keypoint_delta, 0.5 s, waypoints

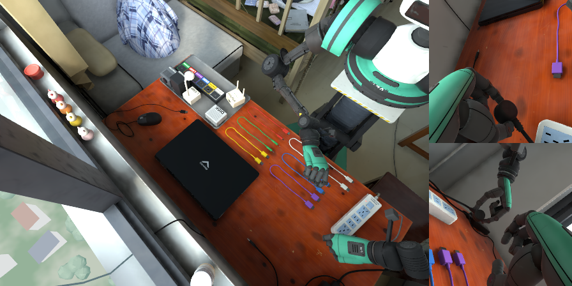R 327 786 185, -18 72 -67, 20 -64 -74, 14, tips 17 26 106, 17 68 108, 6 44 74, -10 40 66, -22 39 60. L 368 795 -3, 7 100 4, 99 -7 -16, 18, tips 15 -23 124, 15 -68 126, 7 -45 63, -10 -43 56, -22 -42 51. Base. Camera 878, -3 91 41, 100 3 0

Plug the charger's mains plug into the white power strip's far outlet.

R500500500499503503501497497t500500500i500500500m500500500r500500500l500500500 L539503463470484588499479578t502485496i503516495r500500500l500500500 B500500500
